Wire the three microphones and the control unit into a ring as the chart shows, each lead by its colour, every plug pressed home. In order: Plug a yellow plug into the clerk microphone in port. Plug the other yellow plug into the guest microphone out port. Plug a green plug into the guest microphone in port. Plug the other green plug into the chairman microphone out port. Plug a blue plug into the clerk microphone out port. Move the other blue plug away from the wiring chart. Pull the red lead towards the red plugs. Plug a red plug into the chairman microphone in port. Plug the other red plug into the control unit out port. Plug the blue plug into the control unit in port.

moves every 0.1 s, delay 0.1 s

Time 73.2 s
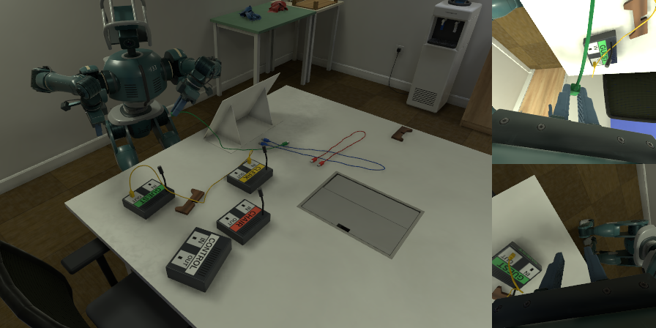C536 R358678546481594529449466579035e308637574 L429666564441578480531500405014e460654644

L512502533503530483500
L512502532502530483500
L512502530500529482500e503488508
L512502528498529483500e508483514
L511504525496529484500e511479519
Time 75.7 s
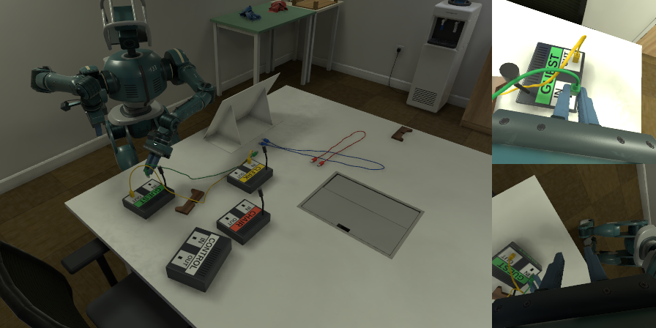C536 R358678546481594529449466579035e308637574 L401721536460571443419501558014e452681636

hold
L500501500
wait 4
L501499500
hold
hold
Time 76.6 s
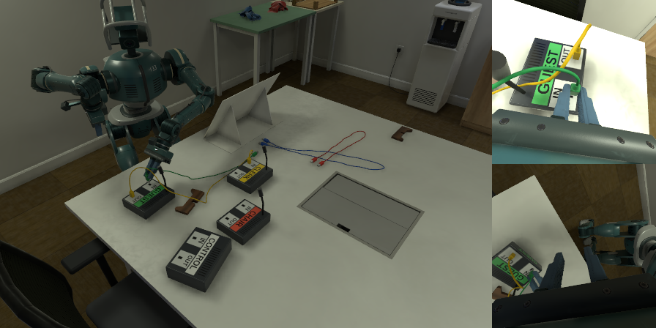C536 R358678546481594529449466579035e308637574 L401724535459571443419500559014e451685636

hold
L501505500500499500500
L502510499500498500500
L501511499
L500509500
hold
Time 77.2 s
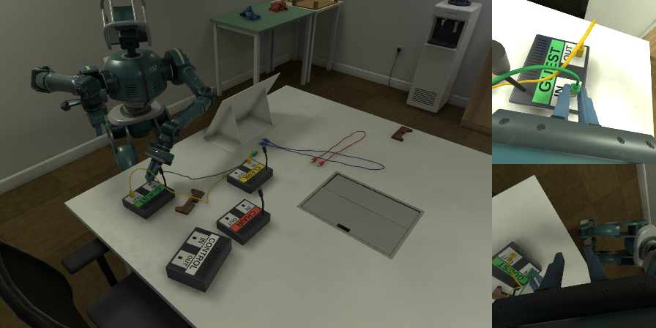C536 R358678546481594529449466579035e308637574 L401727535460571442418500557014e451686636

L500503500
hold
hold
L500506500
L500510500
L500513500
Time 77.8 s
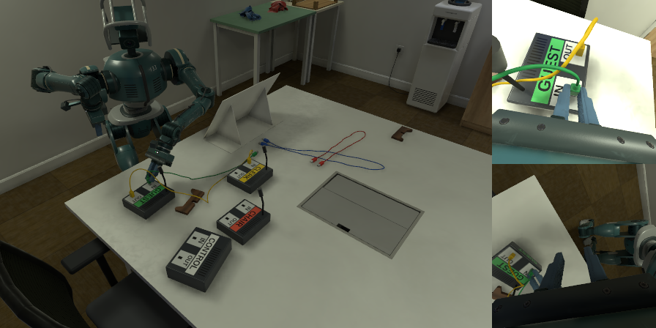C536 R358678546481594529449466579035e308637574 L401729535460570441418500557014e451687637

L500513500
L500513500
hold
hold
hold
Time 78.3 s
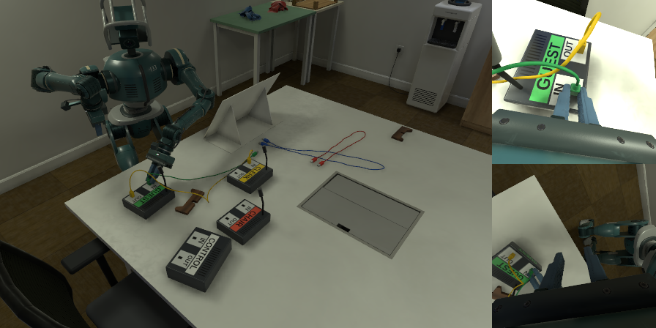C536 R358678546481594529449466579035e308637574 L401730535459570441418500557014e451689637

hold
hold
hold
L499503500
L499499500e499493498
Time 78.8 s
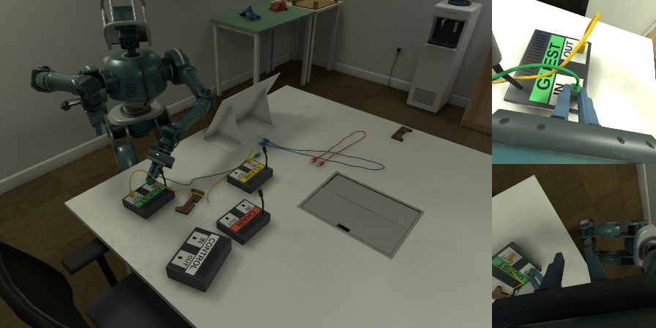C536 R358677546481594529449466579035e308637574 L401730535459570441418500557014e451689637

L499498500
hold
hold
L500499500500500500510
L500499500500500501504
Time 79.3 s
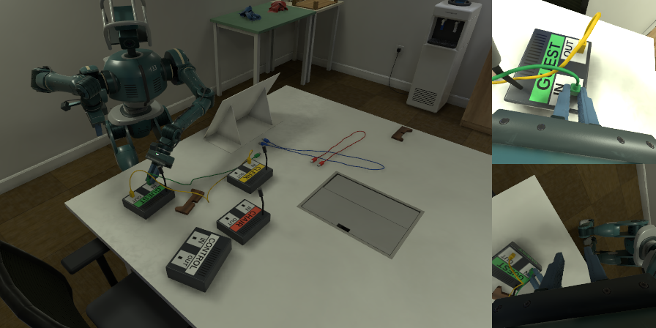C536 R358678546481594529449466579035e308637574 L401730535460571442418500557014e451687636

hold
L501501500500500500500
hold
hold
L500500500500500500514
L500501500
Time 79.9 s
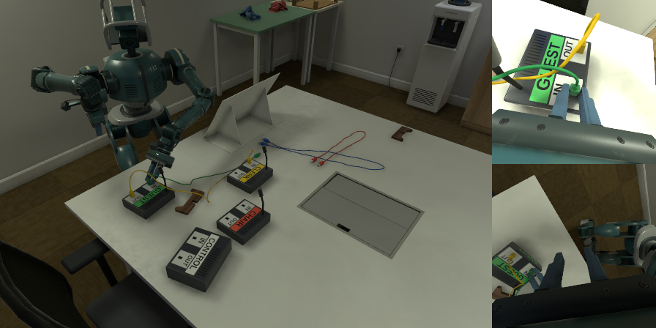C536 R358678546481594529449466579035e308637574 L401730535460571442418500557018e451687636

hold
hold
hold
hold
L506489509
L512477517
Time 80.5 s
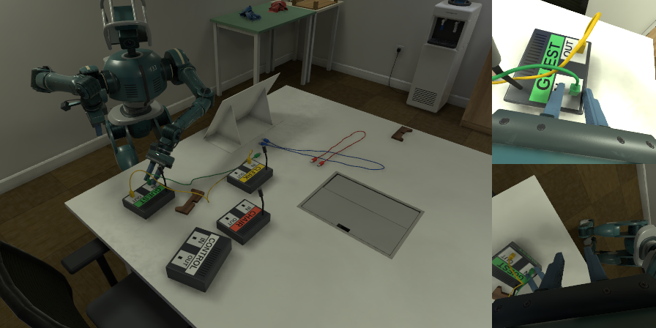C536 R358678546481594529449466579035e308637574 L401730535460571442418500557032e451687636

L514465518500500500503
L511459515501499500500
L515455519502495499500
L522456526503489498500e525465520
L532463535505484497500e528463526
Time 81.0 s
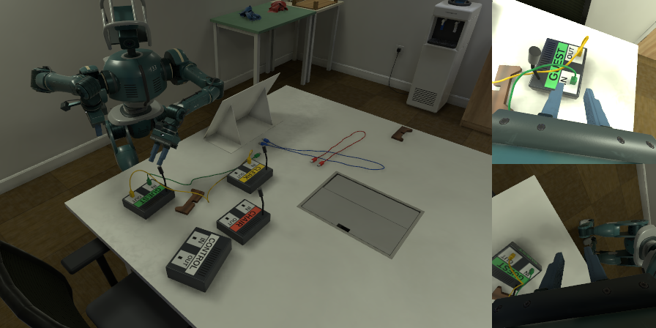C536 R358678546481594529449465579035e308637574 L409710545463572441415500553035e462678643

L538469542507480497500e528466531
L542473547508478498500e526470534
L542473548508478498500e523472536
L542473548508478498500e519474536
L541472548508478499500e516476536
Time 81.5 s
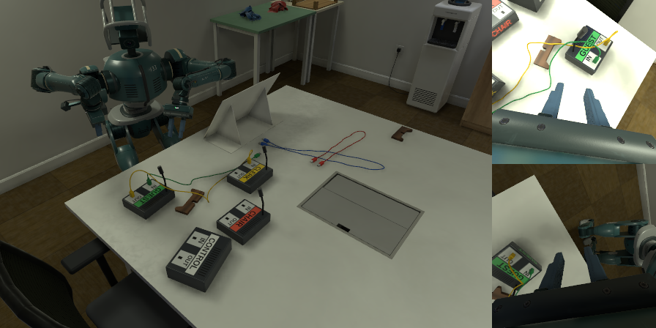C536 R358678546481594529449466579035e308637574 L428694568488580441402500520035e476661659

L541472548508478500500e513479535
L540472549508478500500e511481536
L539474551508479500500e510485537
L537476552507481501500e510489540
L534479555504484501500e510495544
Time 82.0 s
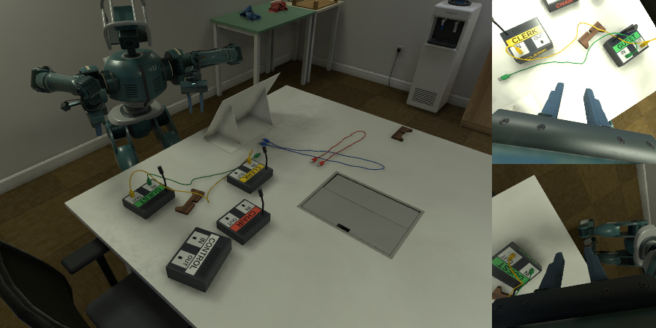C536 R358678546481594529449466579035e308637574 L451678596510587452402500479035e484650683

L531482558502488500500e510501551
L527487560500492500500e509508557
L524490561499496500500e506513561
L522492562498498499500
L522492562497498498500
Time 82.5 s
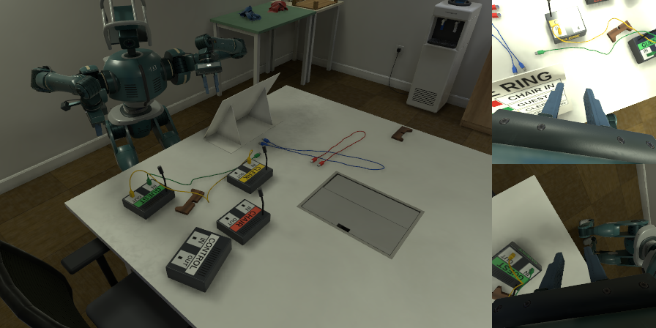C536 R358678546481594529449466579035e308637574 L464671627517586453406500466035e488654713

L521493562497498499500
L521492562497498499500
L521492562497498499500
L521492562497499499500
L519492563
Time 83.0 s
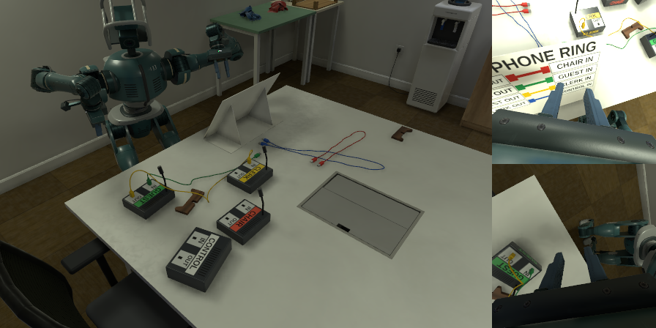C536 R358678546481594529449465579035e308637574 L474668657521583448407500463035e483667738

L517491561499500500500e477529532
L510491549501501500500e486522518
L505492536
L502493529503502501500
L502493528503502501500e493503509
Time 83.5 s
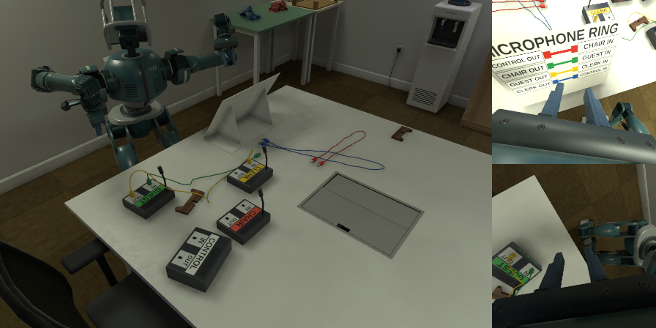C536 R358678546481594529449466579035e308637574 L480663682521582447407500464035e473680753

L504491525502501501500e488493514
L507488519503498501500e488484515
Re499499501 L510485514503495502500e490478511
Re500500501 L511483512503494502500e490476510
L511483513503495502500e489476509
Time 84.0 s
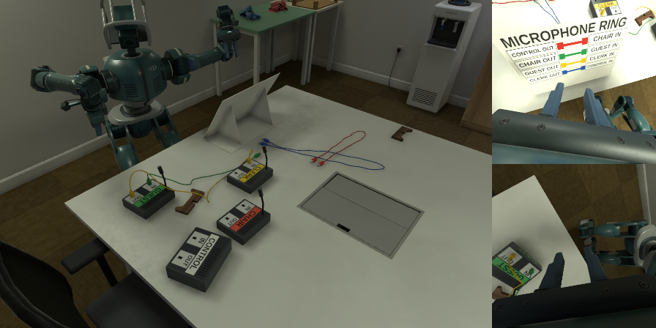C536 R358678546481594529449466579035e308636574 L483657693520585452408499461035e468675759

L512483512503494501500e490476507
L519481508504490501500e494472502
L526479503504486502500e496466497
L529479501504484503500e490459498
L534490495503483502500e482457501
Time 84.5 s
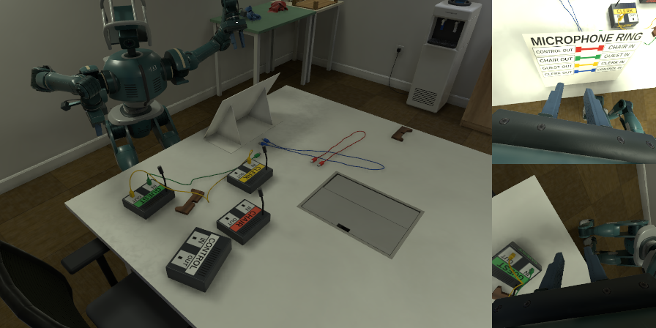C536 R358678546481594529449466579035e308637574 L492647697524589461416499446035e465660760

L542509485502481501500e478456500
L547529477501480501500e488467494
L546541474501482500500e504484488
L534536479500487500500
L516519489
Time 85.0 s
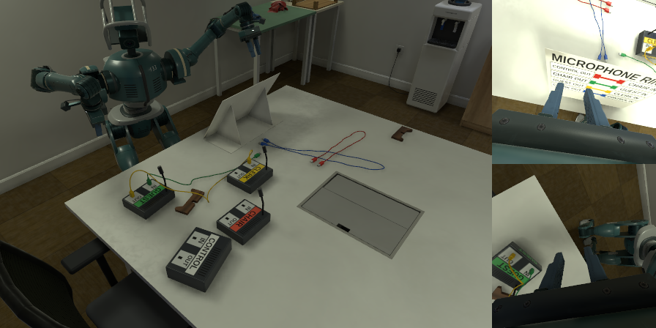C536 R358678546481594529449466579035e308637574 L514656687532591474437500422035e459642758

hold
hold
L500501500
hold
L500501500
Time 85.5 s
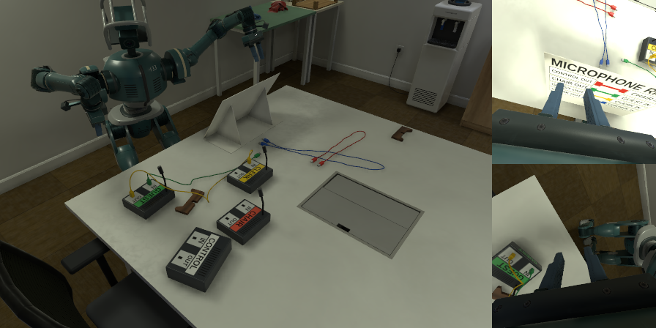C536 R358678546481594529449466579035e308637574 L516659686533591474439500421035e461643756

hold
L500501500
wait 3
B500500502
B500497507
B500494516
B500490525
